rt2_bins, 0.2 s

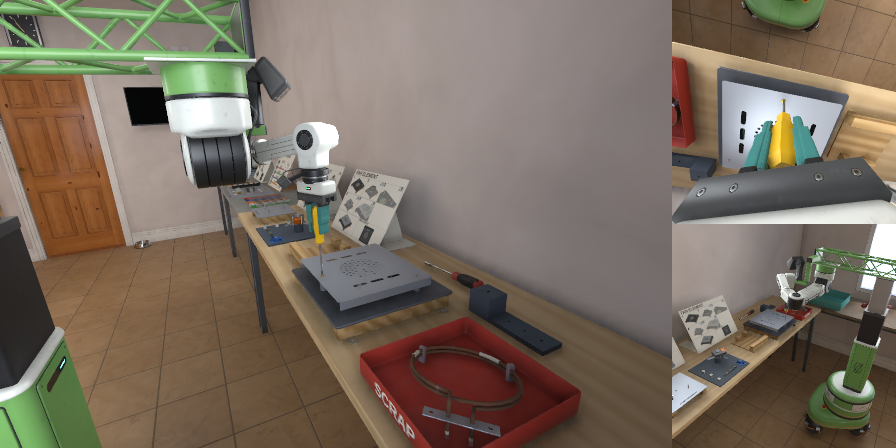R 556 102 224, 0 1 -100, -39 92 1, 27. Base. Camera 291 -669 479, 36 89 -29, 92 -39 -5

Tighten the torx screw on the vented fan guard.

0 128 128 128 128 128 217 255 128 128 128
